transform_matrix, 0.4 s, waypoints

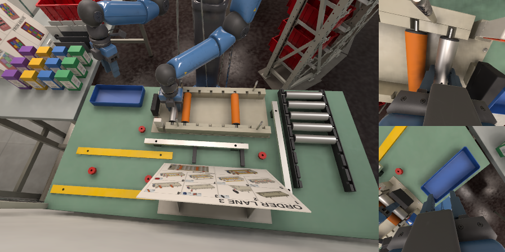R 365 -320 186, 19 -7 -98, -34 -94 0, 40. L 399 -50 38, 0 0 -100, 18 -98 0, 35. Base. Camera 785 171 730, -40 -17 -90, -26 96 -6
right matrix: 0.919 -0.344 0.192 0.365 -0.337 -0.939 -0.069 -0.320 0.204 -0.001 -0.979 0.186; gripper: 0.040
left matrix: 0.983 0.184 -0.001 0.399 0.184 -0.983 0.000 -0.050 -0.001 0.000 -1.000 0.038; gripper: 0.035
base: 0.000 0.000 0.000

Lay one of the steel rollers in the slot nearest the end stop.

left matrix: 0.983 0.184 0.000 0.399 0.184 -0.983 0.000 -0.049 0.000 0.000 -1.000 0.038; gripper: 0.047
